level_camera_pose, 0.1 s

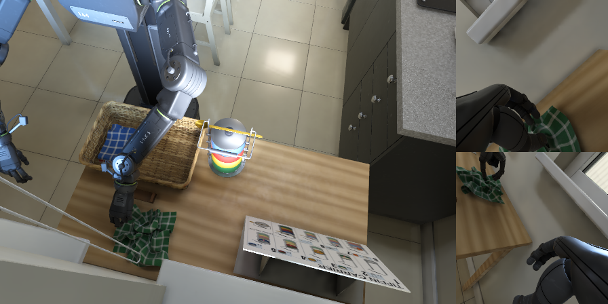R -606 945 359, 2 100 -6, 33 -7 -94, 45, tips 12 10 104, 20 68 105, 5 68 106, -8 34 55, -18 33 50. L -293 979 222, -4 98 -18, 21 19 96, 20, tips 13 -23 105, 20 -56 105, 5 -56 105, -8 -34 56, -18 -33 50. Base. Camera 1069, 4 91 42, 100 -4 0
R349736340502600494533493406045t500500500i500500500m500500500r500500500l500500500 L427745306496598482521519596020t500500500i500500500m500500500r500500500l500500500 B500500500

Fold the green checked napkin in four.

R349742340502600494533493406045m500499500l501500500 L427751306496598482521519596020
